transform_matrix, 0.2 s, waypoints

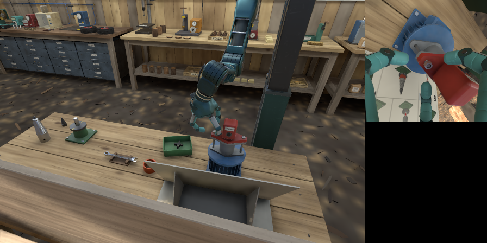R 117 417 215, -30 -18 -94, -93 -17 33, 59, tips 0 -37 143, 33 19 144, -33 19 144. Base. Camera 3 1066 692, 29 -78 -56, -94 -34 -1
matrix: 0.222 -0.927 -0.301 0.117 -0.968 -0.174 -0.179 0.417 0.114 0.331 -0.937 0.215; gripper: 0.059; thumb: 0.000 -0.037 0.143; index: 0.033 0.019 0.144; middle: -0.033 0.019 0.144
base: 0.000 0.000 0.000

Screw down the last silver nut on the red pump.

matrix: 0.366 -0.738 -0.567 0.135 -0.929 -0.262 -0.260 0.417 0.043 0.622 -0.782 0.223; thumb: 0.000 -0.037 0.144
